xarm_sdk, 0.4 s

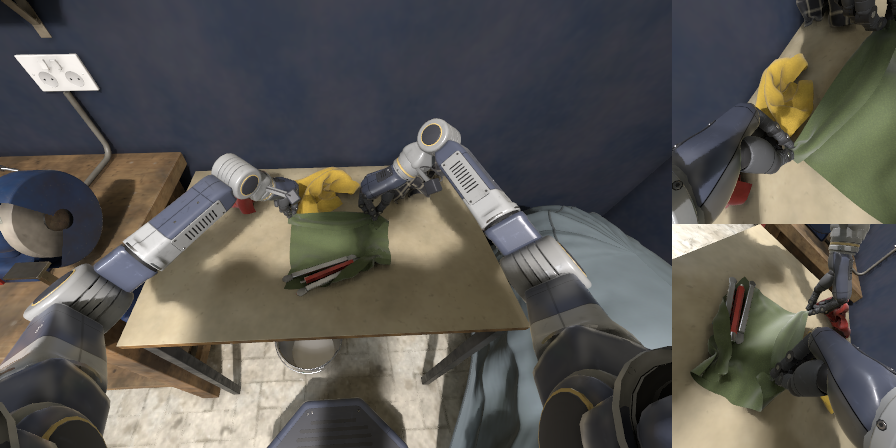R 569 -127 886, -1 0 -100, 3 100 0, 0, tips 13 42 125, 24 45 124, 4 52 126, -12 47 122, -28 49 109. L 605 93 866, 0 0 -100, -89 47 0, 0, tips 15 -42 124, 21 -55 127, 4 -45 124, -12 -47 122, -27 -49 109. Base. Head -3 50. Camera 112 -4 1401, 64 -3 -77, -5 -100 0
right.set_servo_cartesian([568.9, -127.0, 886.3, -179.8, -0.4, 178.4])
right.set_gripper_position(0)
right.move_thumb(13.0, 42.4, 124.7)
right.move_index(24.1, 45.3, 124.0)
right.move_middle(3.8, 51.5, 126.4)
right.move_ring(-12.2, 47.2, 121.9)
right.move_little(-27.9, 49.3, 109.4)
left.set_servo_cartesian([604.9, 93.2, 865.8, 179.9, -0.3, -117.7])
left.set_gripper_position(0)
left.move_thumb(14.9, -42.4, 124.4)
left.move_index(20.9, -55.1, 126.7)
left.move_middle(3.9, -44.6, 124.1)
left.move_ring(-12.4, -47.3, 121.9)
left.move_little(-27.2, -49.4, 109.4)
base.move(0.0, 0.0, 0.0)
head.move(-3.1, 49.9)

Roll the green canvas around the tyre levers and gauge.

right.set_servo_cartesian([597.1, -129.7, 858.5, -179.7, -0.2, 178.3])
right.move_thumb(17.8, 65.6, 114.9)
right.move_index(19.8, 36.5, 119.7)
right.move_middle(4.1, 42.7, 121.6)
right.move_ring(-12.2, 47.8, 121.9)
right.move_little(-27.8, 49.2, 109.4)
left.set_servo_cartesian([626.8, 91.4, 847.5, 180.1, -0.2, -117.7])
left.move_thumb(17.7, -64.2, 114.8)
left.move_index(19.7, -38.8, 120.1)
left.move_middle(4.2, -41.9, 122.5)
left.move_little(-27.1, -50.1, 109.4)
base.move(0.2, 0.0, 0.0)
